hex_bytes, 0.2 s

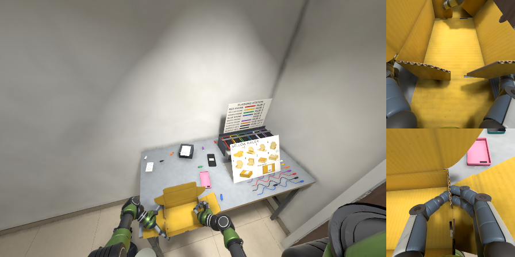R 43 913 408, -22 59 78, 96 0 26, 0, tips 0 -8 144, 12 7 145, -12 7 146. L -150 939 343, 80 54 25, 23 11 -97, 126, tips 0 99 130, 12 -99 131, -12 -99 131. Base. Head -13 37. Camera 1776, 0 60 80, 100 0 0

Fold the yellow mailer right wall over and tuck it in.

800800800800800800FF28008008008008008008008008007FE804800800800800000800800800800800800800800800800800800800800
